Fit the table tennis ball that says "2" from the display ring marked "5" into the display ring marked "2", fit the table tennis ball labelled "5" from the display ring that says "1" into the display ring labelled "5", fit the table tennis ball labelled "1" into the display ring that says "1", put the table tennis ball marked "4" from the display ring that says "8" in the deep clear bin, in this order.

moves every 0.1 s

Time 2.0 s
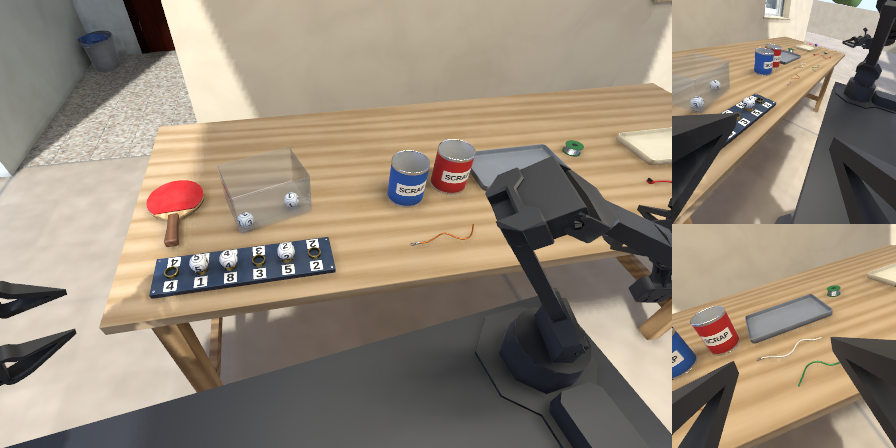C546 R631619372508531595600498492066 L410608309580527554555505417066

R501497500501500499490 L500496501501500499500
R493499501498498498500
R479504502493495496500
R461509503487490492500
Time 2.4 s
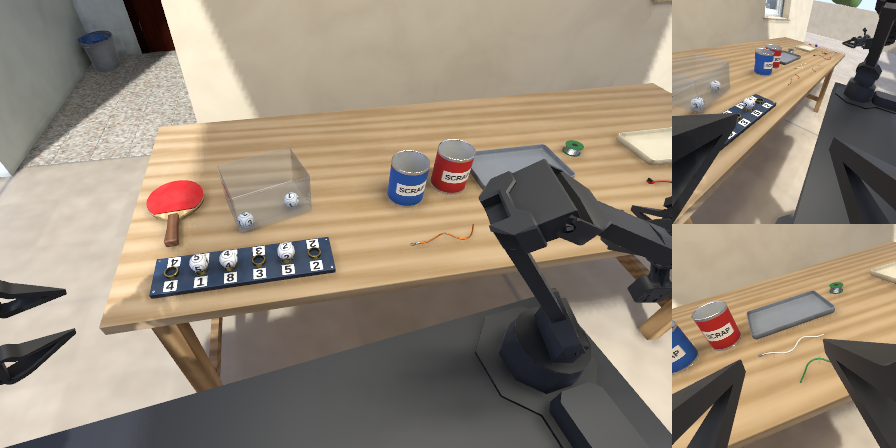C546 R627619372506534594600496495056 L410608309580526554555505417066

R446514504482484489500
R438514505479480486500
R434511506478477485500
R432510506479476485500
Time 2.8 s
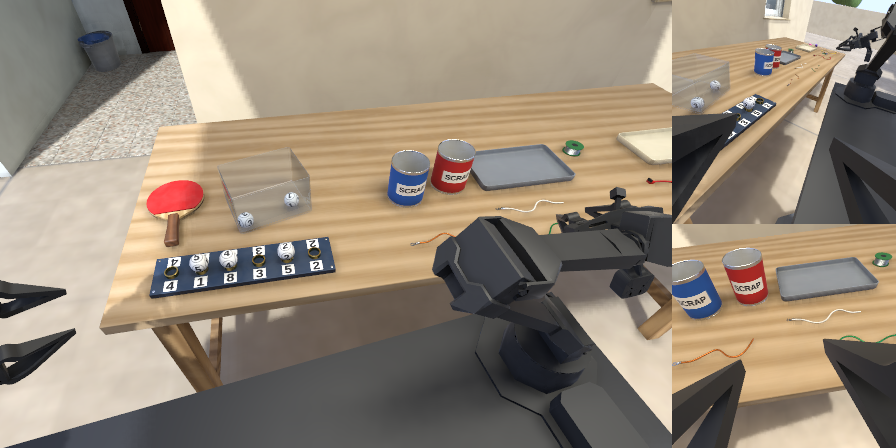C546 R607624374492555583597486519056 L410608309580526554555505417066

R432509505482474486500
R433509505484473487500
R433510506486472489500
R431509508489471491500
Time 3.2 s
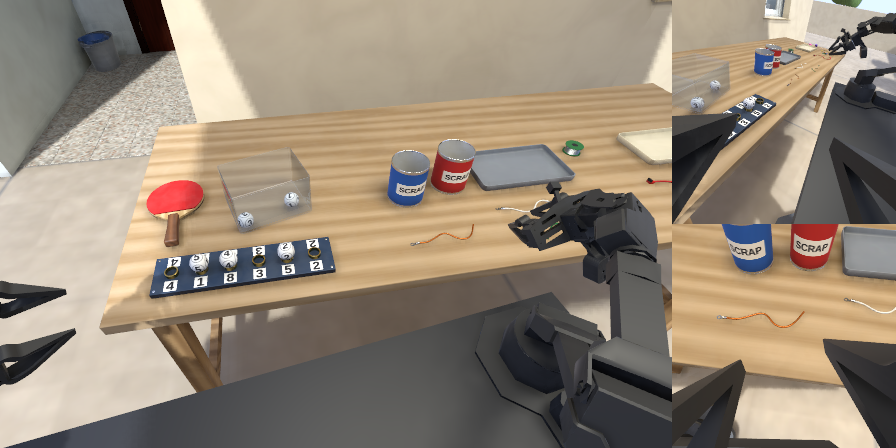C546 R584630374476572565586485549056 L410608309580526554555505417066

R430509509491471493500
R430509509493473495500
R428509508494475497500
R427509508496476499500
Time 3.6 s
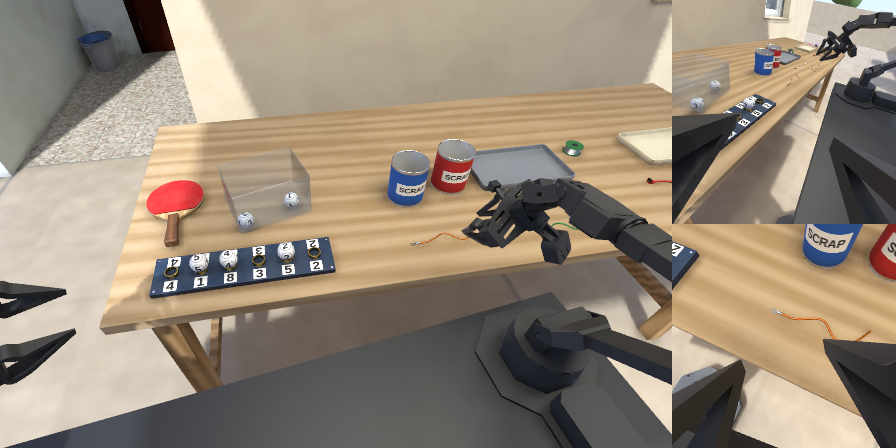C546 R562635375462580547567489573056 L410608309580526554555505417066

R426508508496478501500
R426508508497481502500
R425508509497484503500
R424508509498486504500
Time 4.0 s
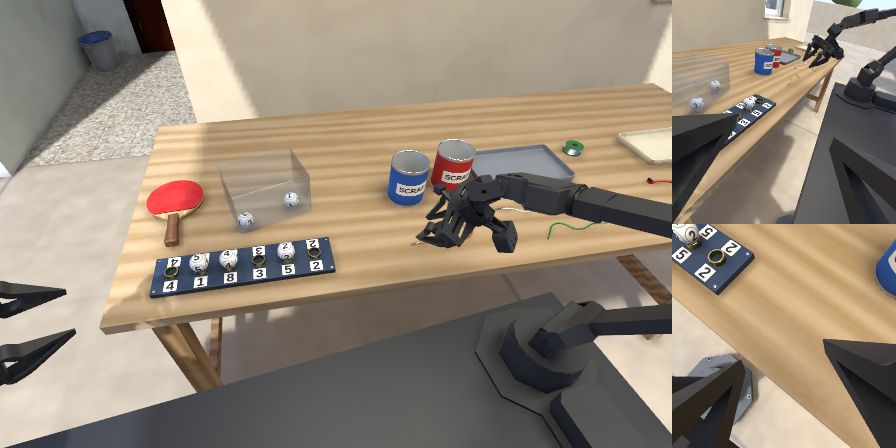C546 R539639377453582533549493587056 L410608309580526554555505417066

R423507509499488504500
R424506509500490504500
R424506509500492504500
R425506508500493503500
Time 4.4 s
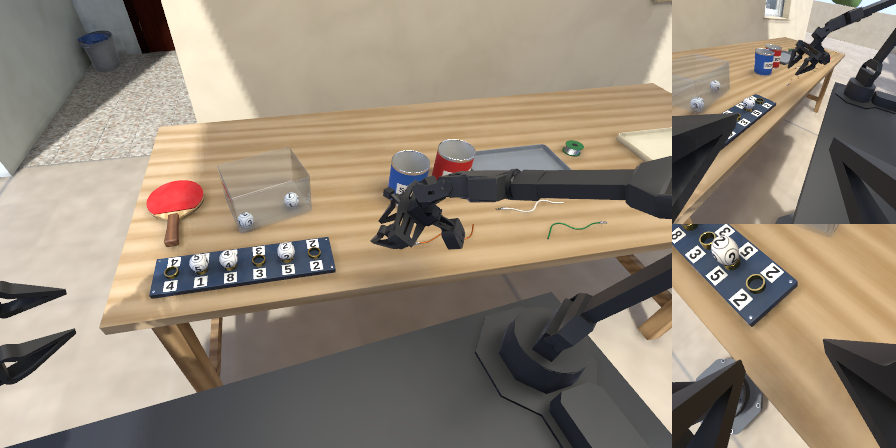C546 R516644378448582525539497592056 L410608309580526554555505417066

R425507507500494503500
R424508507501494503500
R423508508501493504500
R424509509501494504500
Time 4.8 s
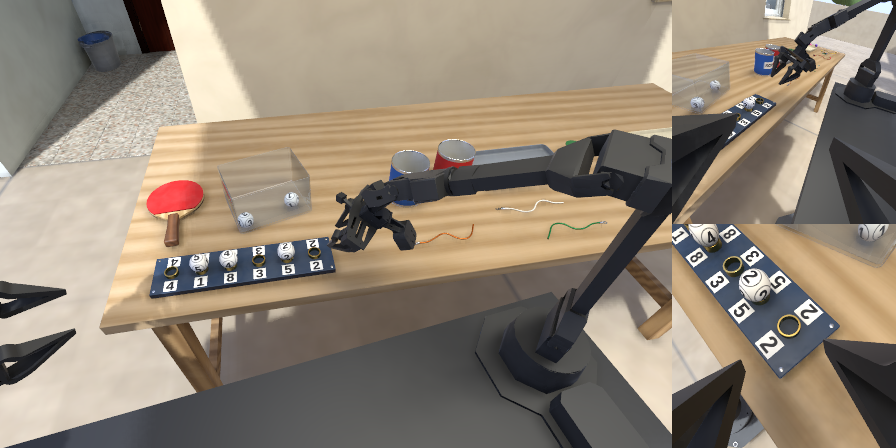C546 R493649380445581520533498594056 L410608309580526554555505417066

R427510509501495504500
R438511508501496504500
R453512506
R469509506501498503500
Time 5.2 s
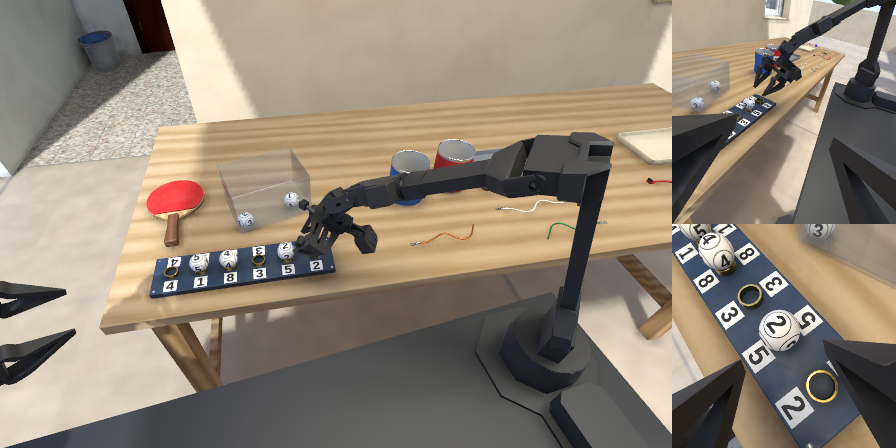C546 R476655381443580518529499596056 L410608309580526554555505417066

hold
R489496504
hold
hold
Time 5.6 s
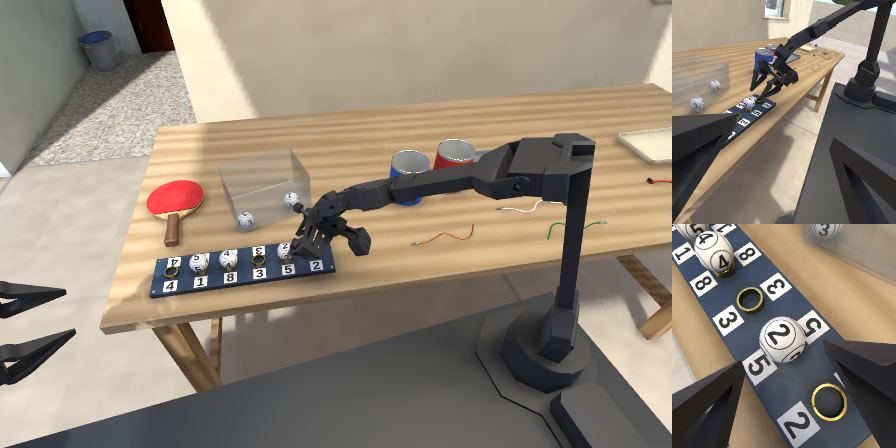C546 R474657382443580517528500596056 L410608309580526554555505417066

R488499504501501503497
R483506506500503504496
R480512507500504504500
R480512506500504504500
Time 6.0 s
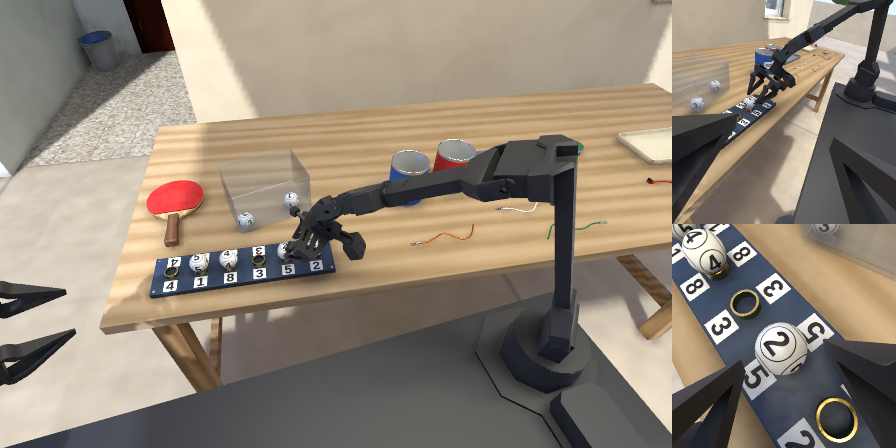C546 R471661383443580518531501595052 L410608309580526554555505417066

R481509505500503504500
R483505505500502504497
R486500504
hold
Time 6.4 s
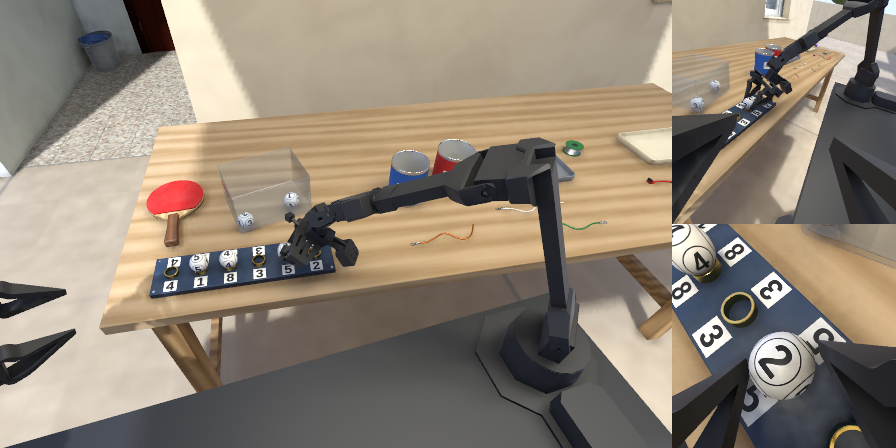C546 R467666384442579518533503594049 L410608309580526554555505417066

hold
hold
R494492501501500502497
R494492501501500502496
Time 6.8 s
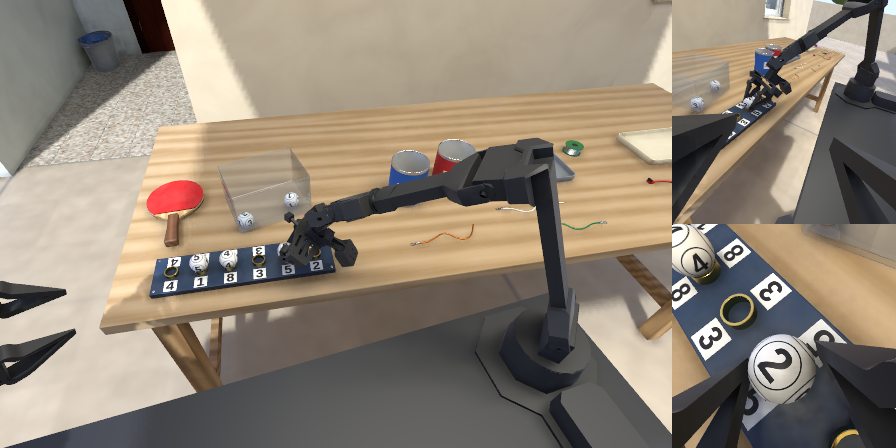C546 R467666384442579518533503594045 L410608309580526554555505417066

hold
R494492501501500502497
hold
R494492501501500502497
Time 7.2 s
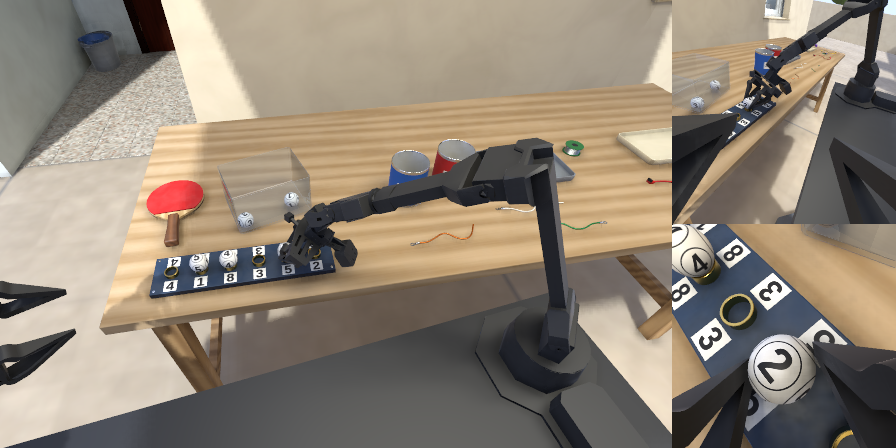C546 R467666384442579518533503594039 L410608309580526554555505417066

hold
R495491502502500502497
hold
hold
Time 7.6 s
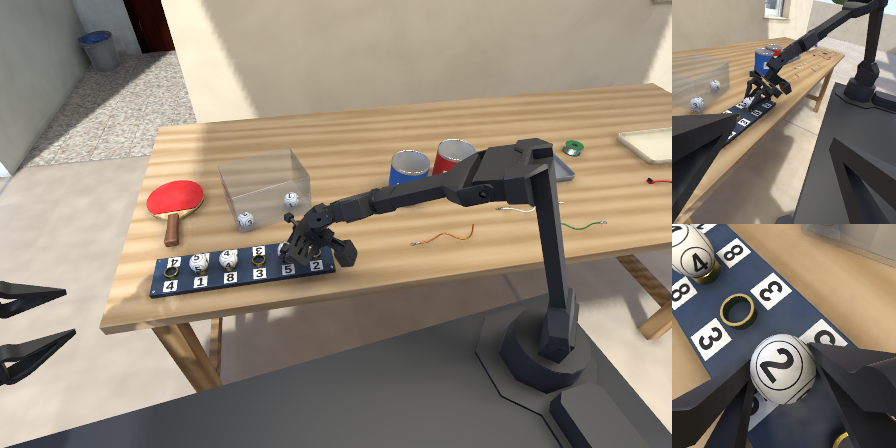C546 R467666384442579518534503594037 L410608309580526554555505417066

hold
hold
R495475502502500503500
R499461503502500504500
R513453503502502503500
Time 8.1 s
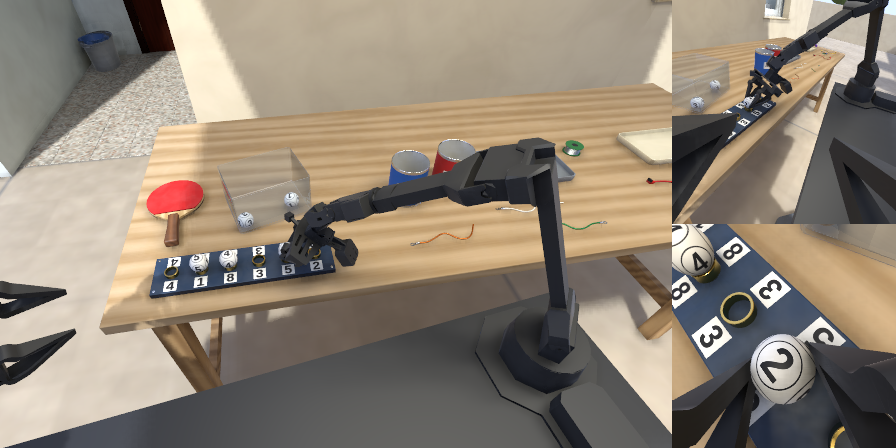C546 R468664383443580518534503594037 L410608309580526554555505417066

R529450505502504503500
R542464508501506501500
R545480510501506500500
R535498508500505500500
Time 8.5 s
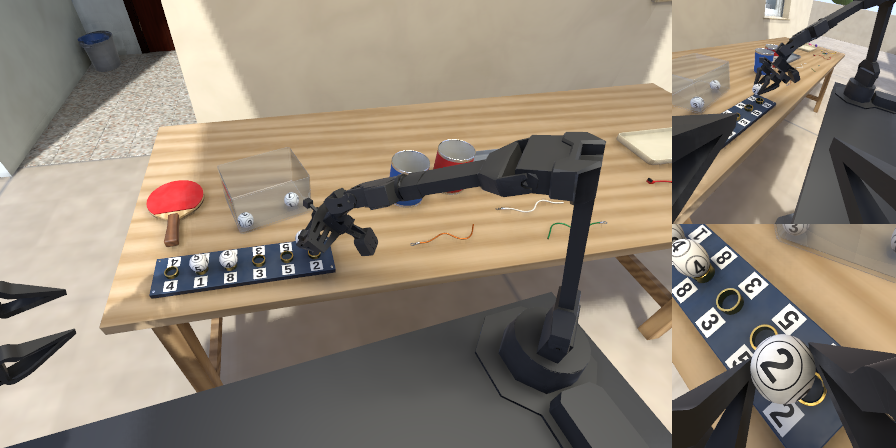C546 R480657385445581521539503592037 L410608309580526554555505417066

R522509505500503499500
R510508502
hold
hold
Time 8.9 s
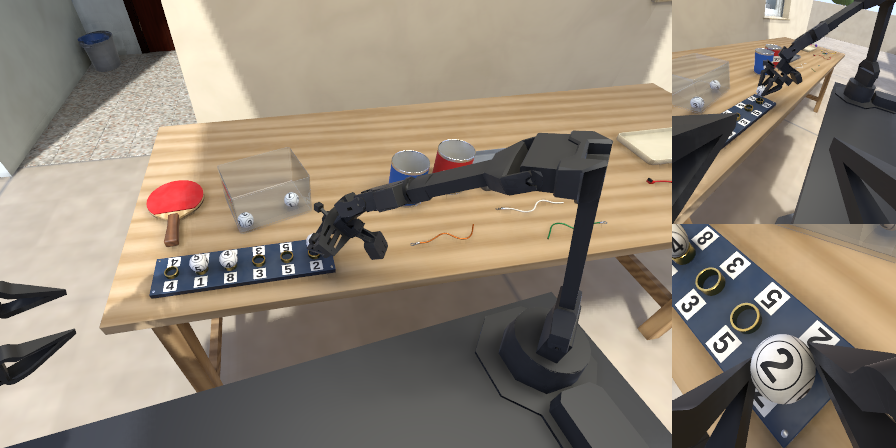C546 R484660386446581522540502592037 L410608309580526554555505417066

hold
R499504503
R499510504
R499515505501501502500
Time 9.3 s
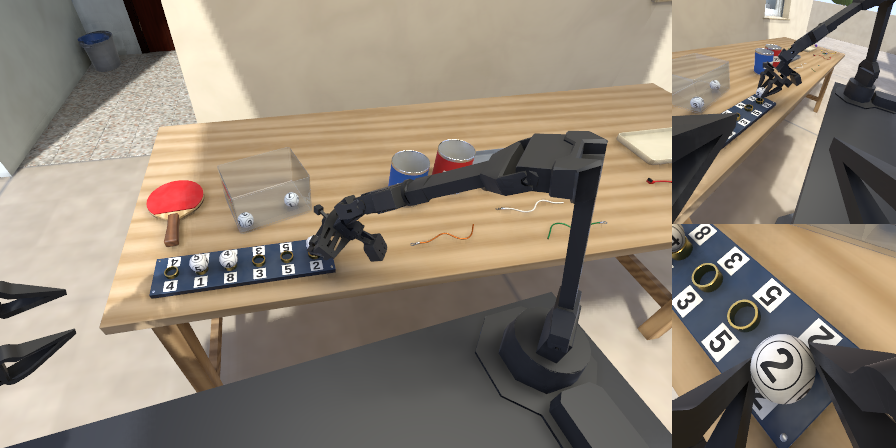C546 R484663386446581521540502592037 L410608309580526554555505417066

R499514506
R499509505
hold
hold
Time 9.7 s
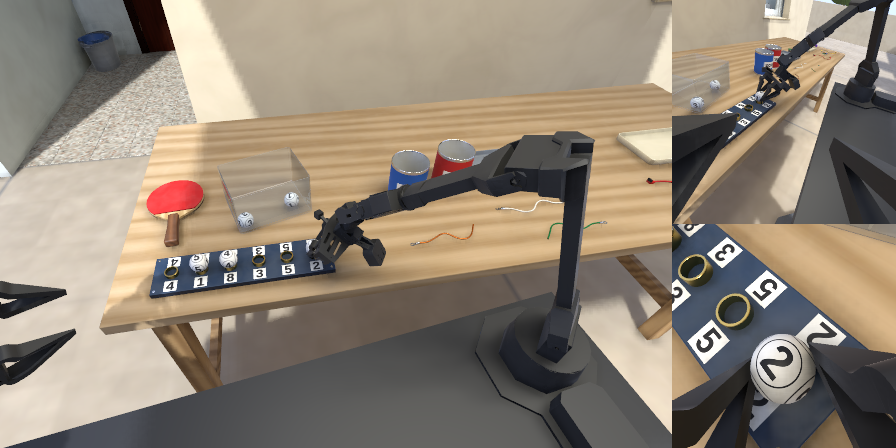C546 R483666386445581522540503591037 L410608309580526554555505417066

hold
R500498503501501500519
hold
hold
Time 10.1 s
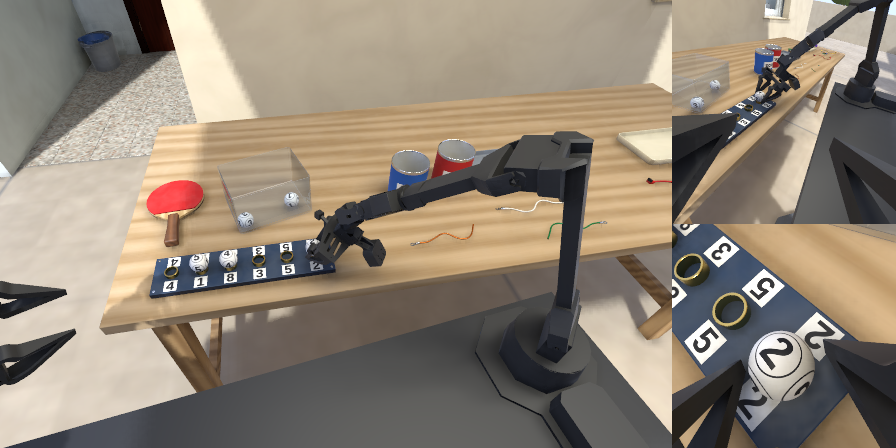C546 R484667387446581522541502591056 L410608309580526554555505417066

hold
R499494502
R500482501501500502500
R499467499502499504500
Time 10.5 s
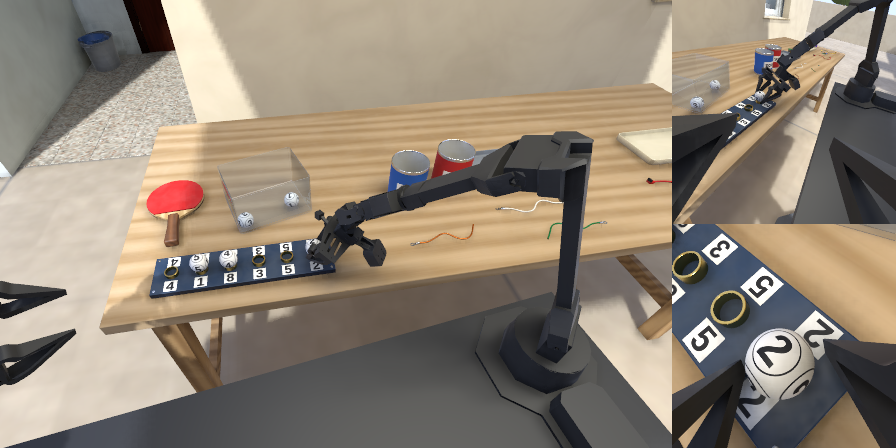C546 R484667386446582522541502591056 L410608309580526554555505417066

R490449496503497505500
R477438494505494506500
R458450490505491505500
R441466486505487504500
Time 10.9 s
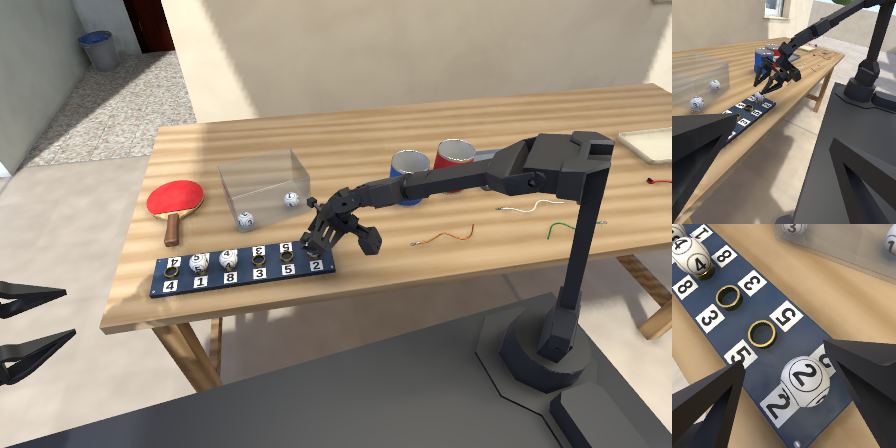C546 R478654384443579521536501593056 L410608309580526554555505417066

R432480485505486503500
R430491485505486502500
R429491486505486503500
R429489486505486504500
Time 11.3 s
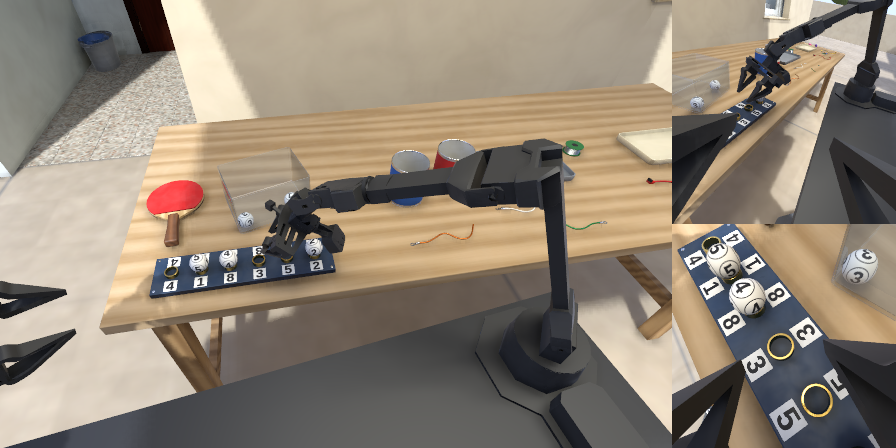C546 R456653379439578515521498598056 L410608309580526554555505417066

R429488486506486504500
R430488486506487504500
R433491487506488504500
R439495488505490504500
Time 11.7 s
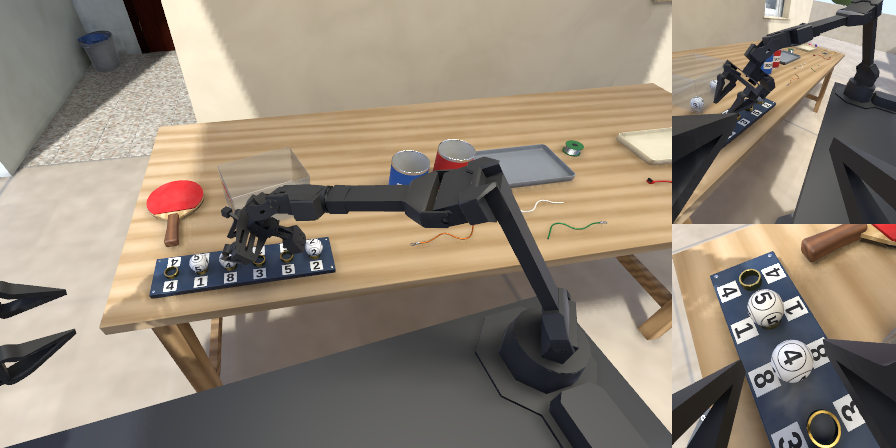C546 R435653375435576510508493599056 L410608309580526554555505417066

R452499493504492503500
R465501497
R479498501
hold
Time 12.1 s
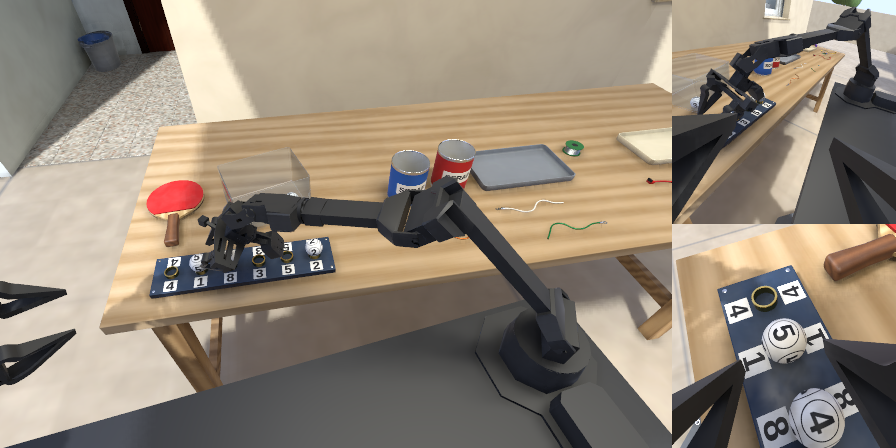C546 R426656373435575508502491600056 L410608309580526554555505417066

R493489501501500503500
hold
hold
R490496501501500503497
R484503501500500503496
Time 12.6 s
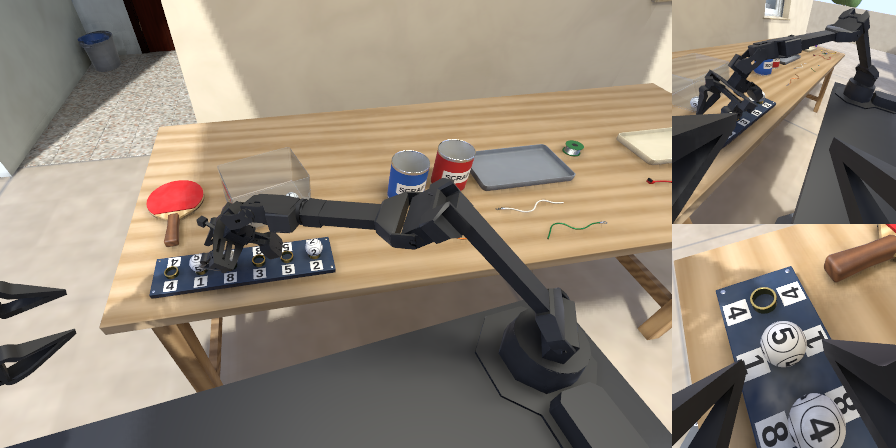C546 R425657374434575508502491600052 L410608309580526554555505417066

R480508502
R480507501500500503497
R483504500
R485501500
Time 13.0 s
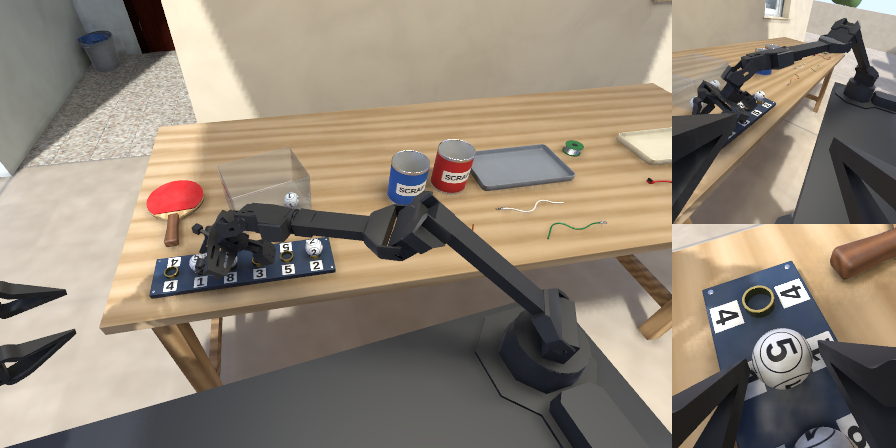C546 R420664374434575508503492600049 L410608309580526554555505417066

R489497500
hold
R494489500
hold
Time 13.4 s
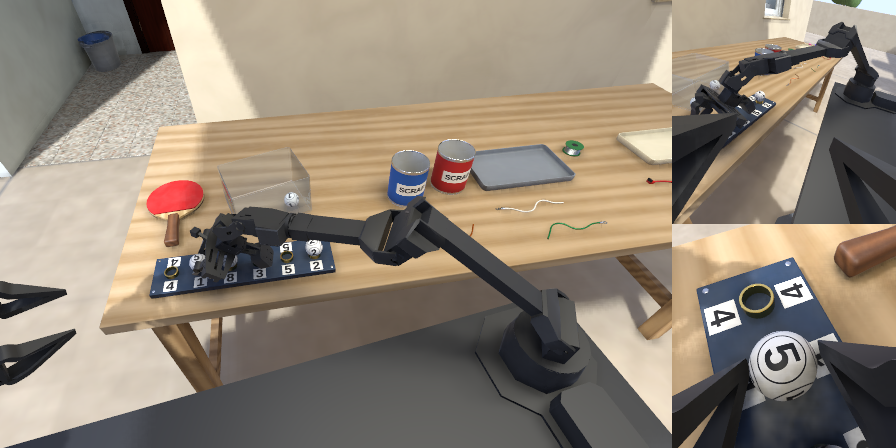C546 R419666374434575508502492600049 L410608309580526554555505417066

hold
R495487500501500502497
R496487500500500502496
hold
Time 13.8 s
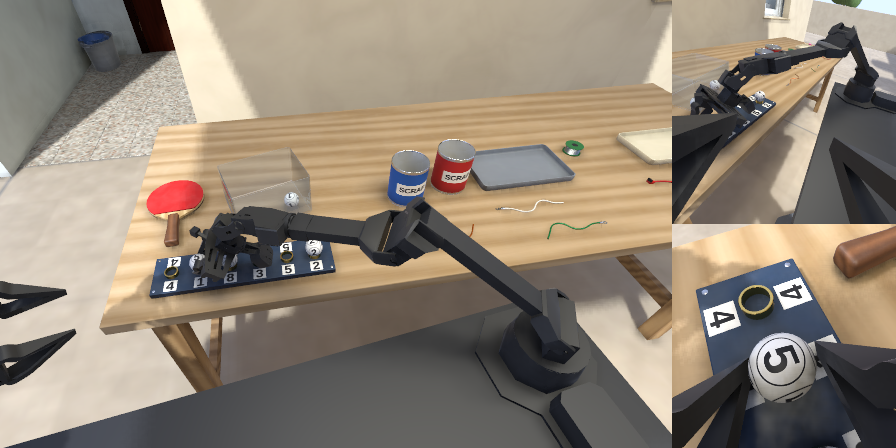C546 R419665374434575508503492600045 L410608309580526554555505417066

R496487499501500503497
R496487500501500503500
R496487500501500503497
hold
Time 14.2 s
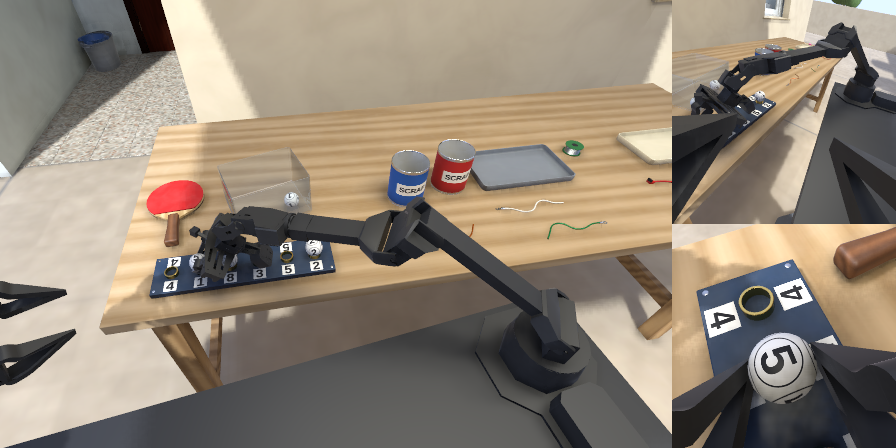C546 R418665374434575508503492600039 L410608309580526554555505417066

R496488500501500502497
hold
hold
R496487499
R496487499
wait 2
R496465501501500504500
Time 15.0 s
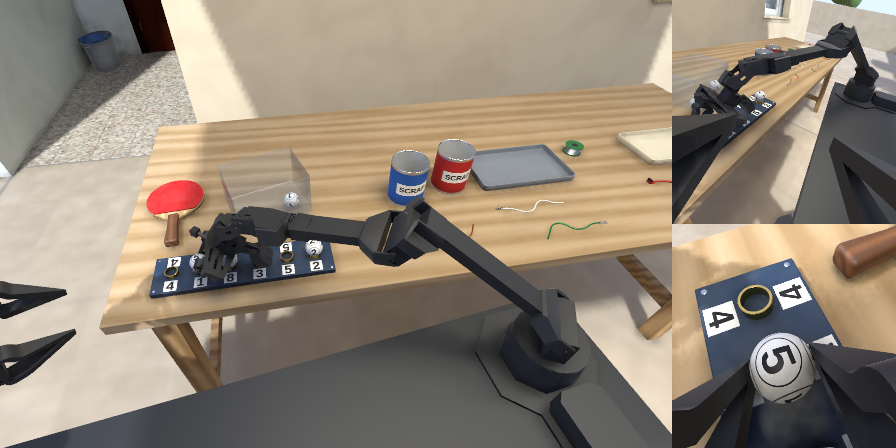C546 R419666375434575508503492600037 L410608309580526554555505417066

R499445504502500506500
R512432507
R527425510503500506500
R544436514502501504500
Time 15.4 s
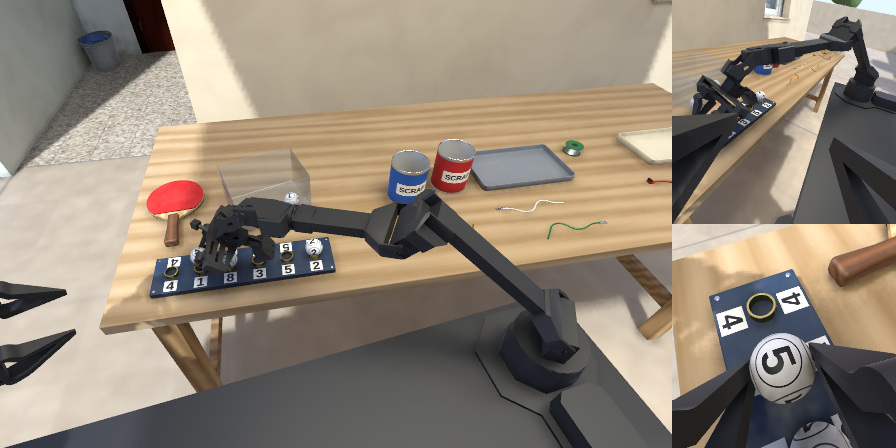C546 R422657374434575507502491600037 L410608309580526554555505417066

R555454516502502502500
R561468516501502501500
R563475514
R564479513501501502500
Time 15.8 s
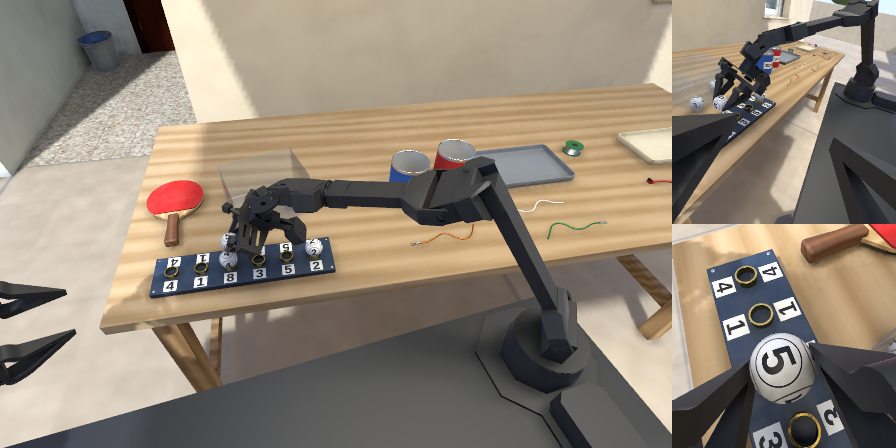C546 R441652379437577508502491600037 L410608309580526554555505417066

R564482513501501502500
R560489513501502501500
R552497511501502501500
R536508508500502501500
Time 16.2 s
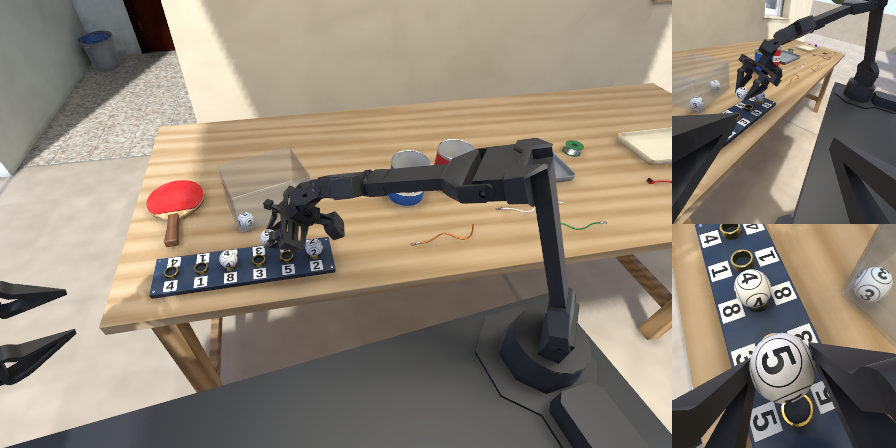C546 R459653382438578508501491600037 L410608309580526554555505417066

R521516504500501500500
R509510503
R503502502500501501500
R500499502
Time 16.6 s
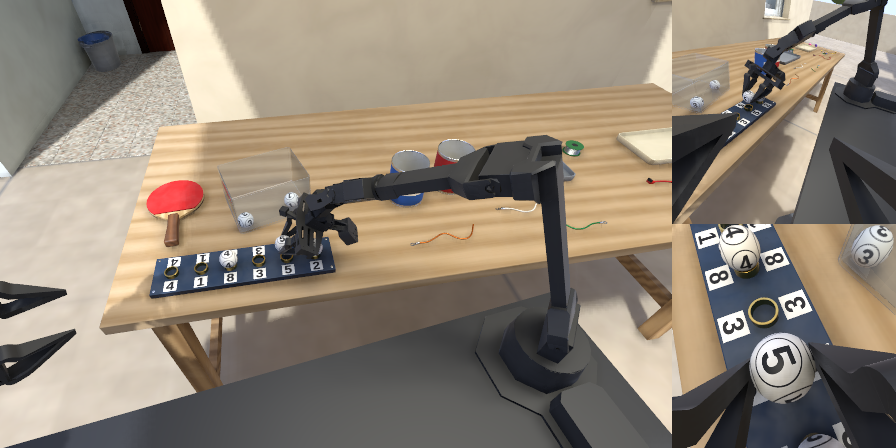C546 R466660383440579508502492600037 L410608309580526554555505417066

hold
R500498503
R500503503
R501510504
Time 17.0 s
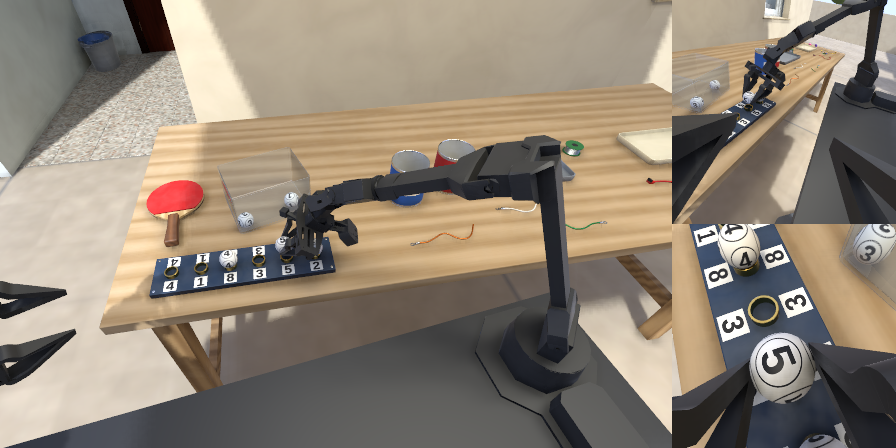C546 R466660383440579507502492600037 L410608309580526554555505417066

R501514504
R502514505500502501500
hold
hold
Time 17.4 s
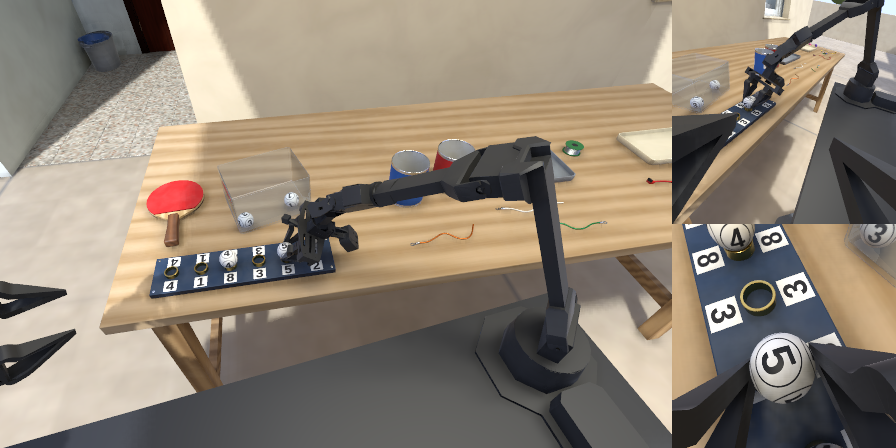C546 R467666383440580507502492600037 L410608309580526554555505417066

R500498503
hold
R499497503501500501519
hold
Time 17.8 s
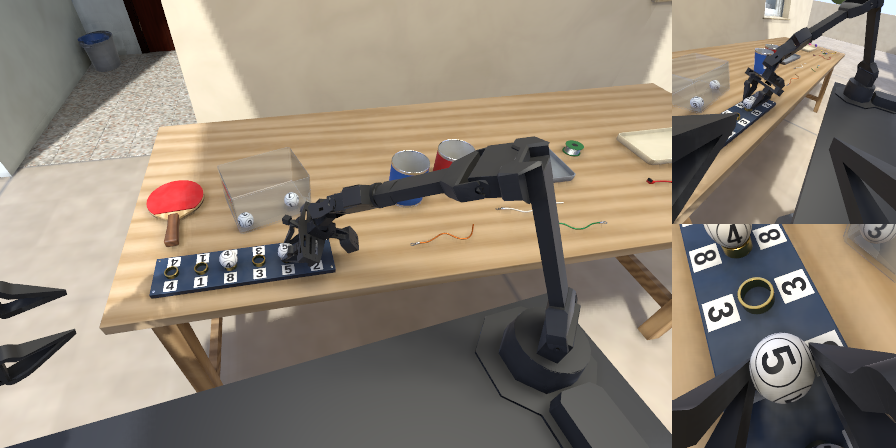C546 R467666383440580508503493600039 L410608309580526554555505417066

hold
hold
R499492503
R498474504502501503500
R498454505502501505500
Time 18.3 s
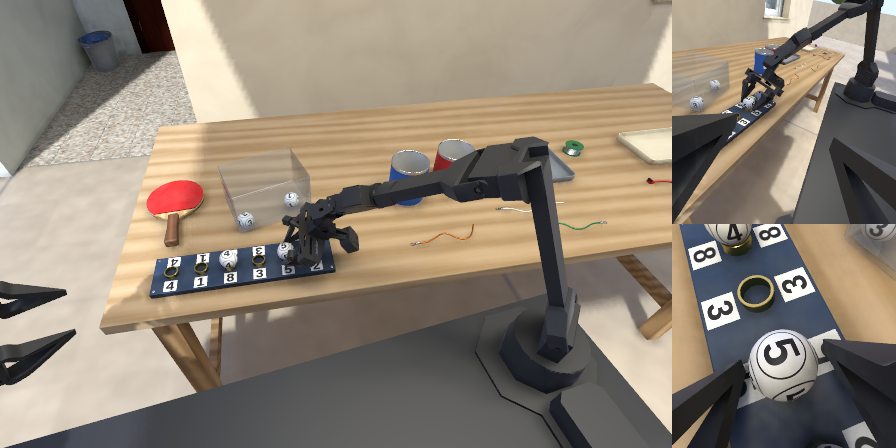C546 R467667383440580507502493600056 L410608309580526554555505417066

R500433506504499505500
R502417509507496505500
R505413515513491502500
R508416522520484498500
